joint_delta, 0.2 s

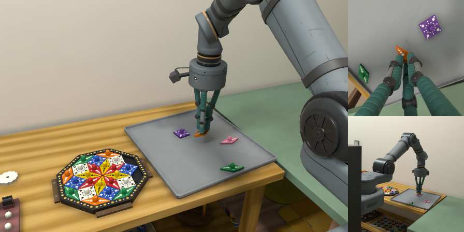R joints 4 0 47 84 -15 56 50, 651 -36 66, 1 0 -100, 93 36 1, 11. Torso joints 763. Base. Camera -10 365 535, 79 -37 -49, -41 -91 3

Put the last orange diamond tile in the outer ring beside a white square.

R481475480543509479459497 B500500500
